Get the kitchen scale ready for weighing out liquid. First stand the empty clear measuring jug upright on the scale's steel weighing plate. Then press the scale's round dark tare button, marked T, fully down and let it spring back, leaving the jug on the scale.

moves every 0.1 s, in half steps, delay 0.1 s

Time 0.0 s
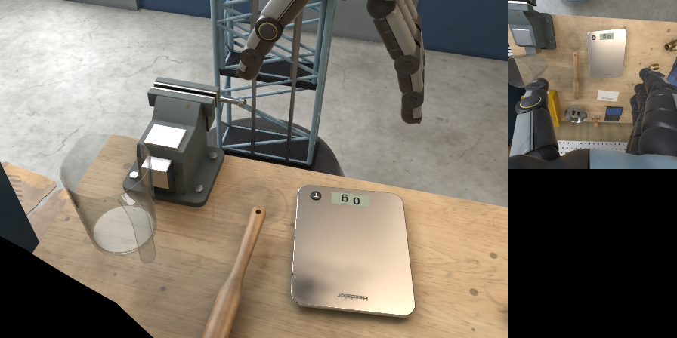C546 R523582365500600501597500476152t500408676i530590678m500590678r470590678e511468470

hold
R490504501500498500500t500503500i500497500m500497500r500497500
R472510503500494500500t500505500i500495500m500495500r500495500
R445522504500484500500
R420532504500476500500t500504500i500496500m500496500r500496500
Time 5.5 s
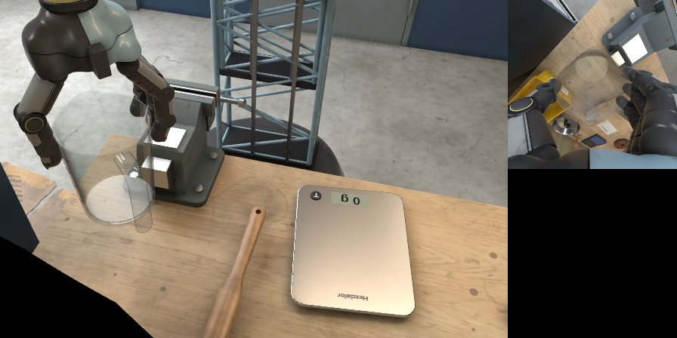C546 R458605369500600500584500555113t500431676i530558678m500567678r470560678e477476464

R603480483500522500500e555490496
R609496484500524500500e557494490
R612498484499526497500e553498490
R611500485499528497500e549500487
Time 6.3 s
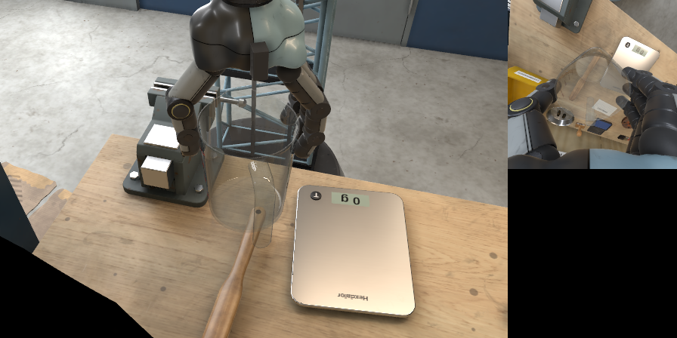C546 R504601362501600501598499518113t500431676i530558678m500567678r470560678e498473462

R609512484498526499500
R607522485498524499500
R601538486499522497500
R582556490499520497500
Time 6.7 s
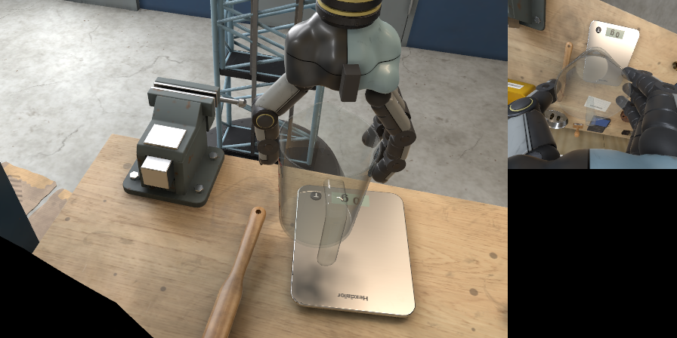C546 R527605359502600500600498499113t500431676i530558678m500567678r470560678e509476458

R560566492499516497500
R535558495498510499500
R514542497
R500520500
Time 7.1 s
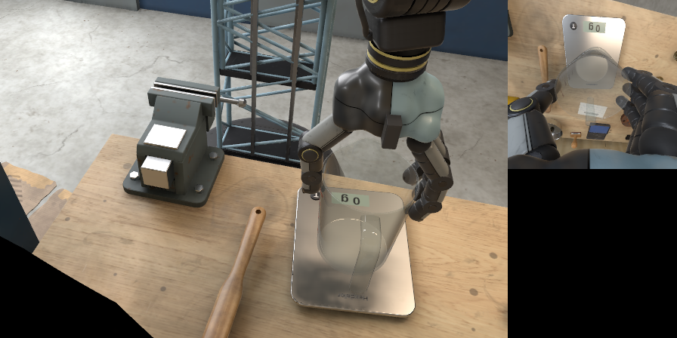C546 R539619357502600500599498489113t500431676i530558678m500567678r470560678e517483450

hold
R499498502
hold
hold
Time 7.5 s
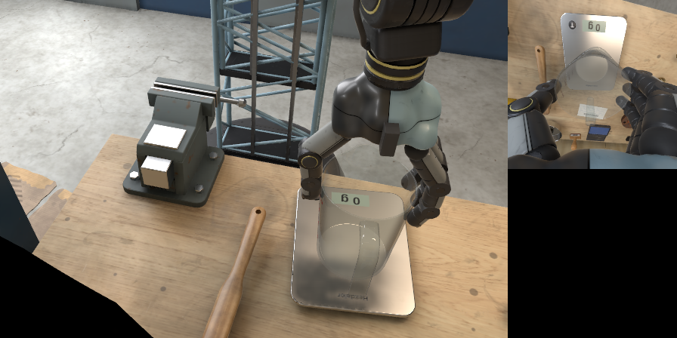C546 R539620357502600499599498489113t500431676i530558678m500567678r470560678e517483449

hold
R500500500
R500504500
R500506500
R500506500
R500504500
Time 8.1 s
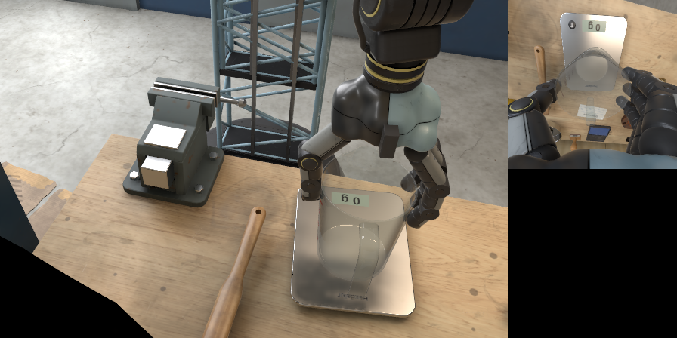C546 R539621357502600499599498489113t500431676i530558678m500567678r470560678e517484449

R499504502
R499504502
R500504500
R500498500
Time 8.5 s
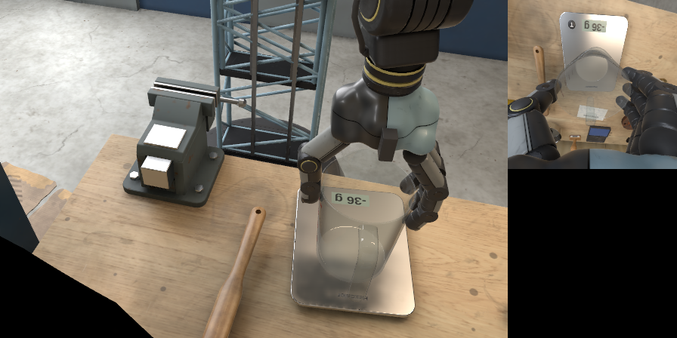C546 R539622357502600499599498489112t500431676i530558678m500567678r470560678e517484449

hold
hold
hold
hold
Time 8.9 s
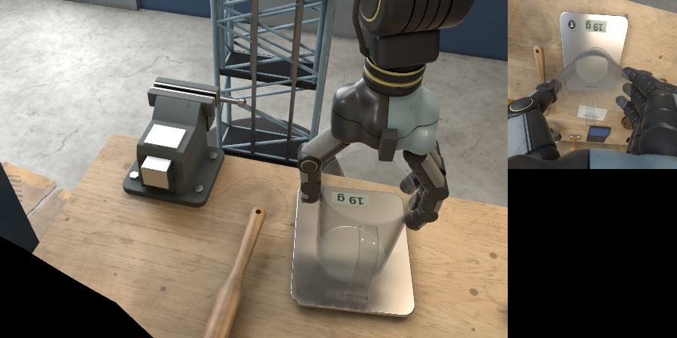C546 R539622357502600499599498489112t500431676i530558678m500567678r470560678e517484449

hold
R500500500t500507501i500495500m500496500r500495500
R500502500t500501500i500499500m500499500r500499500
Rt500499500i500501500m500501500r500501500
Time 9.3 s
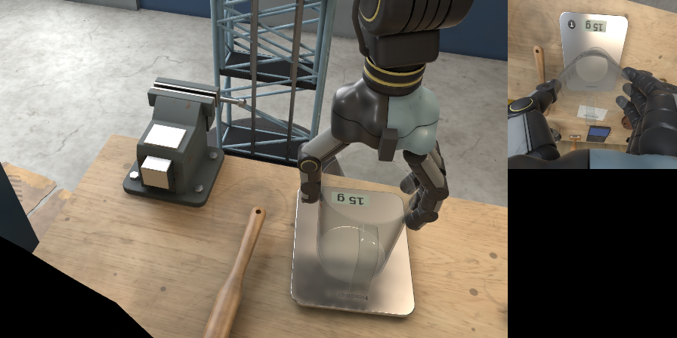C546 R539622357502600499599498489113t500431676i530559678m500567678r470560678e517484449

hold
Rt500499500i500501500m500501500r500501500
Ri500501500m500501500r500501500
Rt500496500i500505500m500505500r500505500
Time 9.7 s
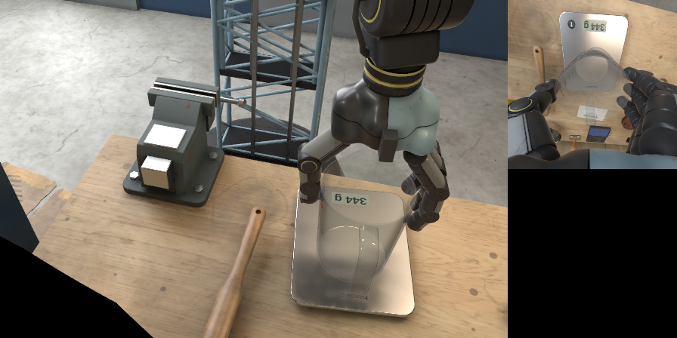C546 R539622357502600499599498489116t500429676i530560678m500569678r470562678e517484448

R501500503t500492500i500512500m500508500r500512500
R503496517t500490500i500515500m500510500r500514500
R507492533t500492501i500514500m500510500r500513500
R511490556495500497500t500493501i500511500m500508500r500511500
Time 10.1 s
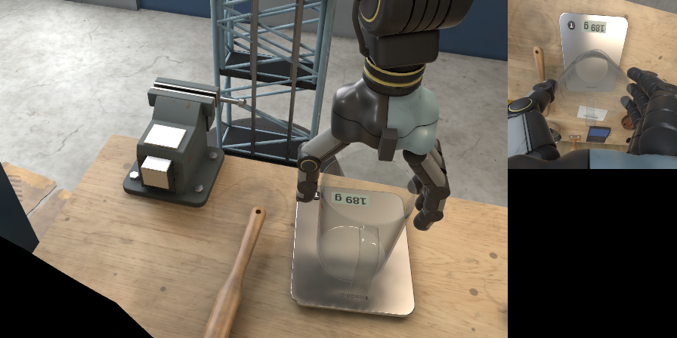C546 R539622359502600499599498489131t500423676i530571678m500577678r470572678e517483449

R514496572489498495500t500494500i500508500m500506500
R515504570478496490500i500504500r500503500
R516516562471496485500t500498500m500500499
R513526552468496483500m500498500
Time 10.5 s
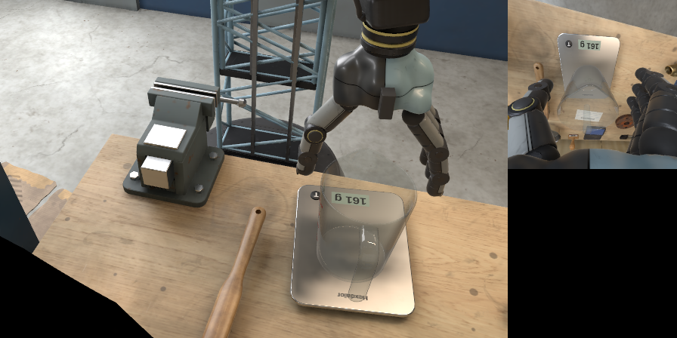C546 R542621372507599490599493491147t500415676i530583678m500586678r470583678e515474460

R514532543466496482500m500497500
R514538536465494484500
R512544532467494485500
R513548528470494484500
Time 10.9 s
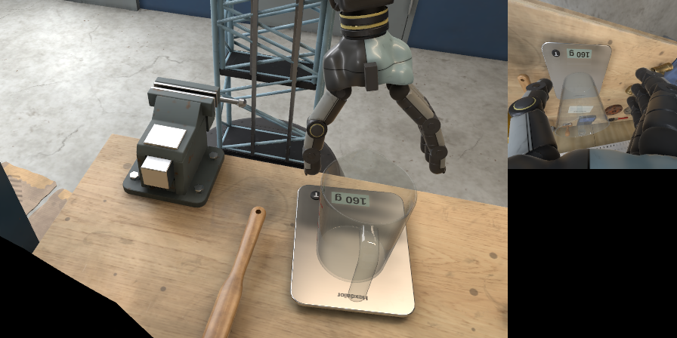C546 R545628381519592466598479497145t500414676i530583678m500583678r470583678e508470466

R512546525474496485500
R513538521482498491500
R510528517489498495500
R508518510
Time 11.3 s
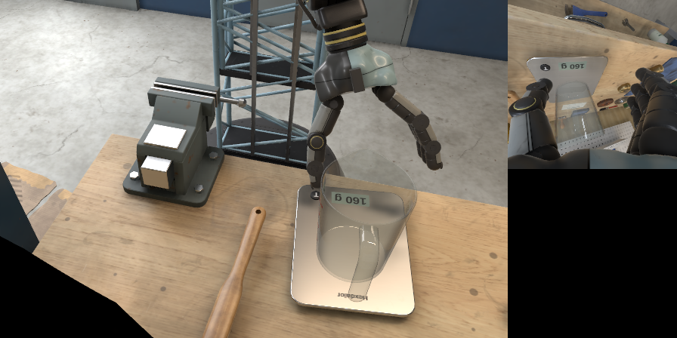C546 R548637386527583451596471505145t500414676i530583678m500583678r470583678e498475459

R501508503
hold
R501500498
hold
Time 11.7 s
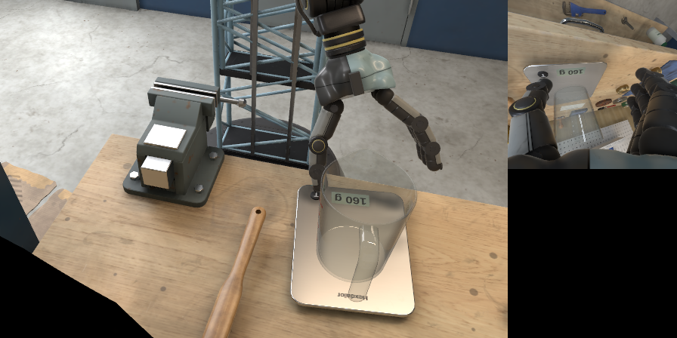C546 R549639387529581449595470506145t500414676i530583678m500583678r470583678e498477457

hold
R500502500
R500506500
R500508500
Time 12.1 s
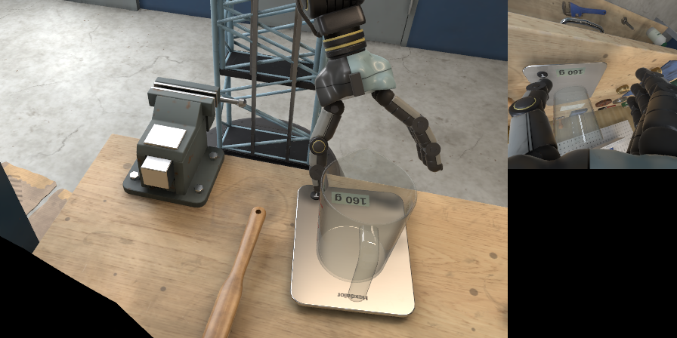C546 R549640387529581449595470506145t500414676i530583678m500583678r470583678e498477456

R500510500
R499510502
R499510502
R500508500
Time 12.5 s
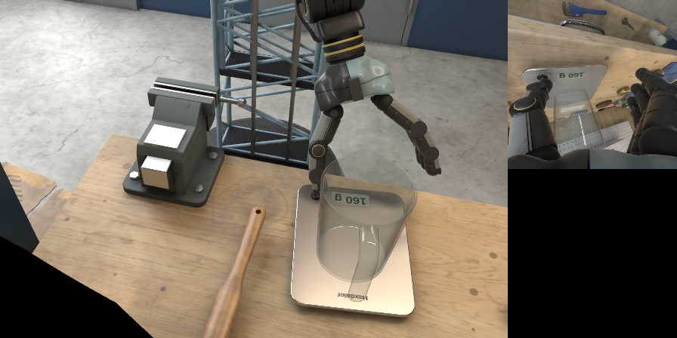C546 R549642387529581449595470506145t500415676i530583678m500583678r470583678e498479455

R500508500t500500499
R500500500
hold
hold
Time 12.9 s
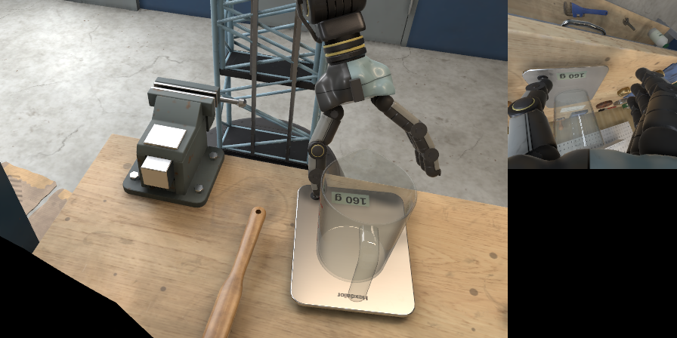C546 R549642387528582449596471506145t500415675i530583678m500583678r470583678e499479454

hold
hold
hold
R500486500t500500501
R499468502
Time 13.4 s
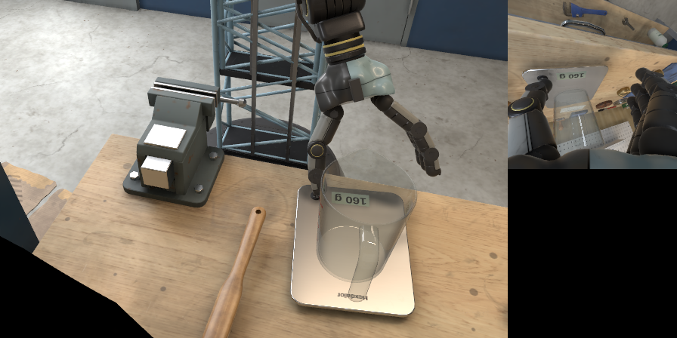C546 R549642387528581449595471506145t500415675i530583678m500583678r470583678e499479454

R501444510
R503430521
R506424538
R506428555
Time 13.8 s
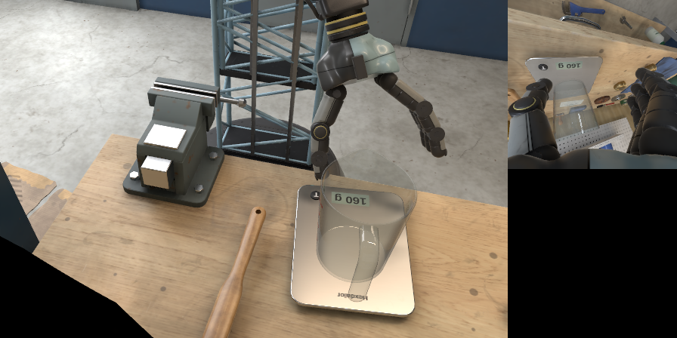C546 R549631389528581449595470506145t500414676i530583678m500583678r470583678e499471465

R507436558
R508448553
R507464541
R502476526
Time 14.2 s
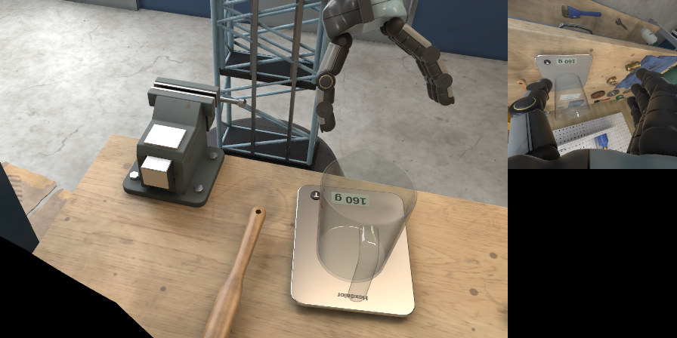C546 R550618401528581449595470506145t500414676i530583678m500583678r470583678e500461484

R501488513
hold
hold
hold
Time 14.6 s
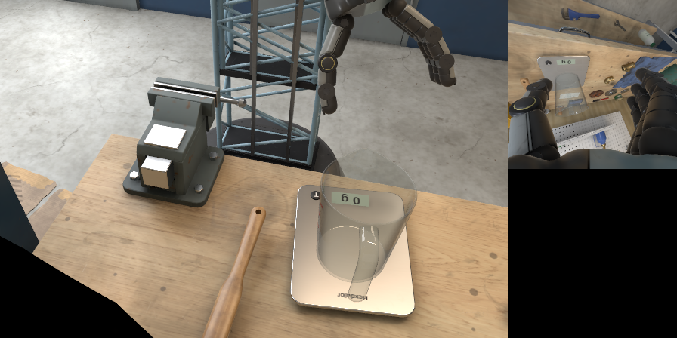C546 R551614405528581449595470506145t500414676i530583678m500583678r470583678e501459490

hold
hold
hold
hold
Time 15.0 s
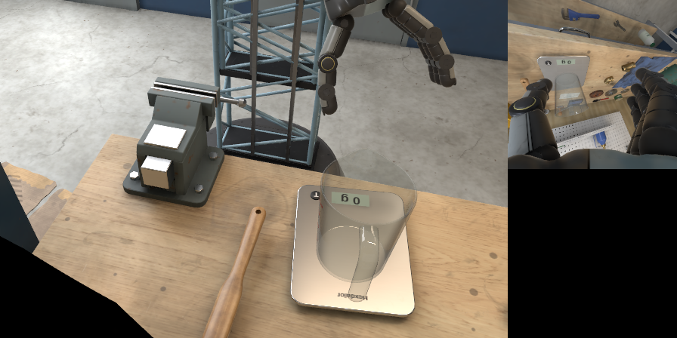C546 R551615405528581449595470506145t500414676i530583678m500583678r470583678e500459490

hold
hold
hold
hold
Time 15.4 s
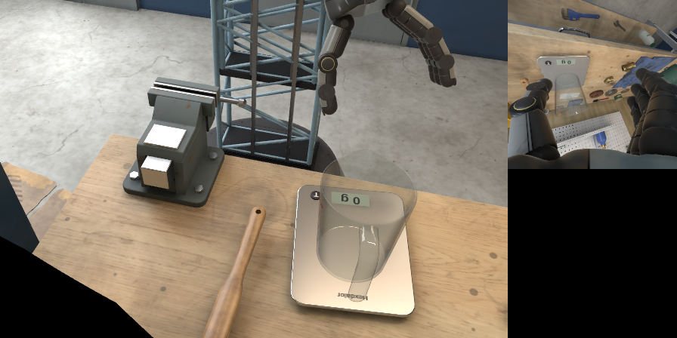C546 R551615405529581449595470506145t500414676i530583678m500583678r470583678e500459490

done
